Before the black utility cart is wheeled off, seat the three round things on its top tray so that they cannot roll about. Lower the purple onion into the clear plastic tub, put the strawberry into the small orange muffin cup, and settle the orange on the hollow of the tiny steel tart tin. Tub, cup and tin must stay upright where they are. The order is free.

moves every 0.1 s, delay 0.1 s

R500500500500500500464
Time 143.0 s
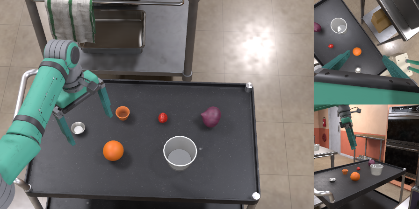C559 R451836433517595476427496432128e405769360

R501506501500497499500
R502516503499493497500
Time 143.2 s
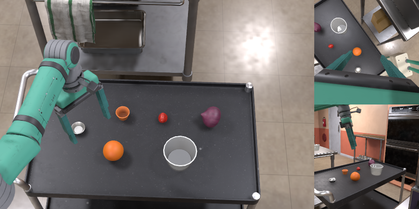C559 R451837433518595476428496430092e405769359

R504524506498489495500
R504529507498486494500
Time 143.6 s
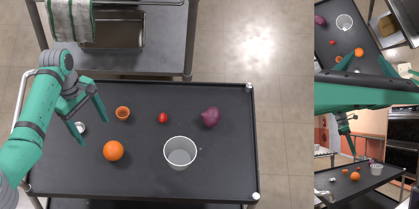C559 R453849436531592478443499418092e406776358

R504526507498482492500
R504526507498483493500
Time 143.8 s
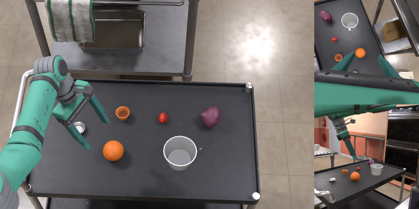C559 R454855437539590481455501411092e406779357

R504527507498483493500
R505527508498483492500
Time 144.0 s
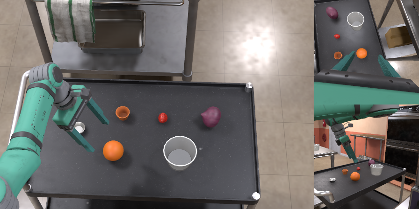C559 R455861439546587485467501406092e406783355

R506529507498483492500
R507530507498483493500
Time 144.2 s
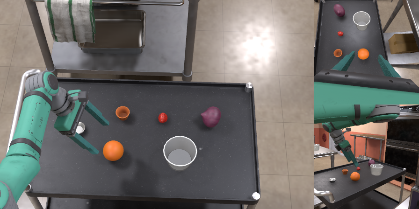C559 R456867440553584490480501402092e405787354

R506527505498486494500
R505520503499491496500
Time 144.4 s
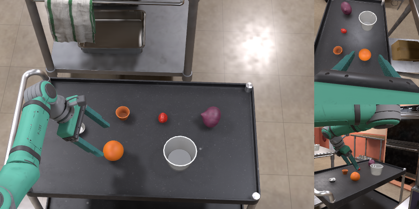C559 R458873442558581495491500400092e405791352

R503511502500495498500
R502504501500498499500
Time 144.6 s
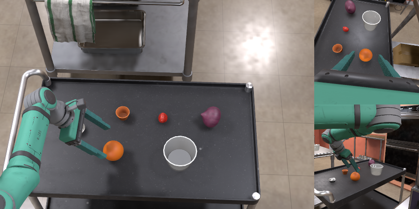C559 R459876442559580497495500400092e404793352

hold
hold
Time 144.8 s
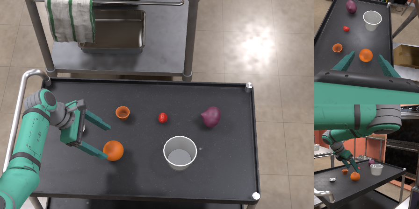C559 R459876442560580497495500400092e404793352

R500501500500500500497
R502507500
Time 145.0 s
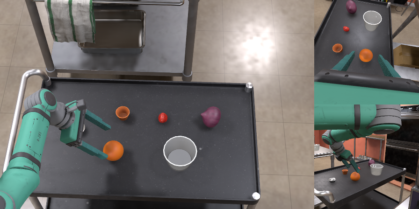C559 R459876442560580497495500400089e404793352

R505515500500500500497
R509524500
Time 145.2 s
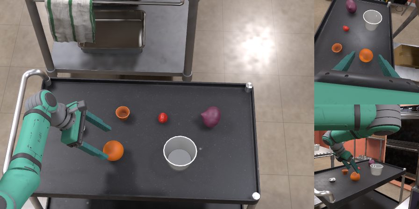C559 R460880442560580497495500400086e405796352

R511529499500500500497
R511528499
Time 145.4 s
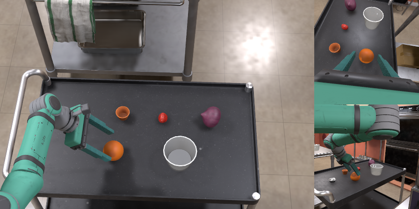C559 R463886442559580497495500400083e406800353

R508522498500500500497
R505516499
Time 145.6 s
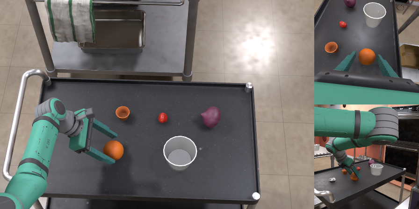C559 R464891442559580497496500400080e406804354

R504509499500500500497
R503504499
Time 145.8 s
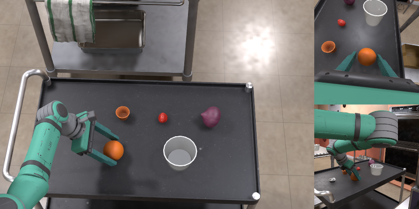C559 R465894443559580497496500400077e406805354

hold
R499500499
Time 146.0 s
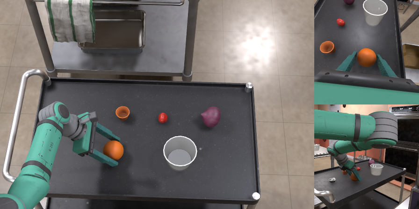C559 R466894441559580497495500400077e406805353

R499500502500500500497
R499500502500500500496
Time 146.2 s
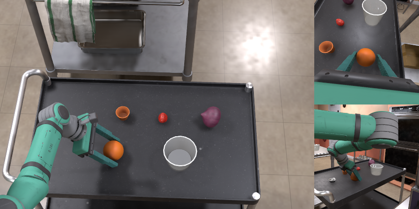C559 R465894441559580497495500400074e406805353

R500500502500500500497
hold
